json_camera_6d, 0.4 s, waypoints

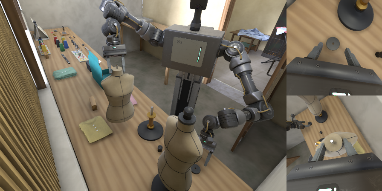R -130 -125 804, 14 99 4, -96 15 -25, 57. L 283 333 837, -32 95 7, -85 -32 41, 72. Camera 1582, 2 -81 -58
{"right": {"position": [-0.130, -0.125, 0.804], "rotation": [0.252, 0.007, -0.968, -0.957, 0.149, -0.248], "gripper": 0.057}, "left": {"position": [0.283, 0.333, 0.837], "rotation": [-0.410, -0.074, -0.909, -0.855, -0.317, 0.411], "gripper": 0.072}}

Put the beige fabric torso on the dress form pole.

{"right": {"position": [-0.106, -0.195, 0.817], "rotation": [0.580, -0.100, -0.808, -0.727, 0.384, -0.569], "gripper": 0.047}, "left": {"position": [0.283, 0.333, 0.837], "rotation": [-0.409, -0.074, -0.909, -0.855, -0.317, 0.411], "gripper": 0.072}}
